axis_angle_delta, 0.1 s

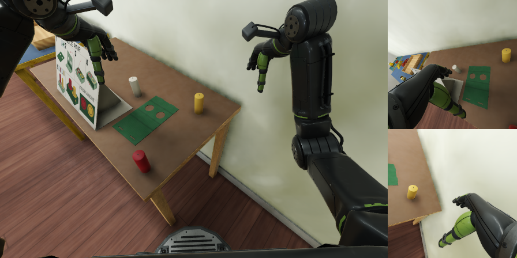R 550 -215 260, 0 0 -100, 100 0 0, 96, tips 15 -12 123, 21 106 124, 4 106 125, -13 107 122, -28 104 102. L 527 224 317, 0 0 -100, -100 0 0, 96, tips 15 12 123, 21 -106 124, 4 -106 125, -13 -107 122, -28 -104 102. Base. Camera 99 -2 573, 62 -2 -79, -3 -100 0

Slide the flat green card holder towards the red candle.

right position: 0.0 0.0 0.0
left position: 0.0 0.0 0.0
base: -0.5 2.4 -6.7
